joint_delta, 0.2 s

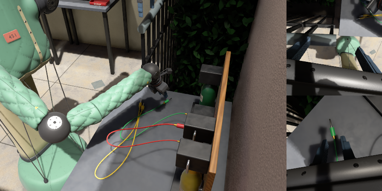R joints 63 6 -81 84 60 -67 7, 756 295 88, 15 39 -91, 93 -36 0, 30. L joints -12 116 18 123 113 -79 38, 580 452 463, 0 0 -100, 0 -100 0, 110. Torso joints 749. Base. Camera 1189 -658 993, -38 65 -66, 88 48 -3

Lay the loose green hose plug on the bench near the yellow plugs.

R491492496484503514474500 L500500500500500500501500 B500500500
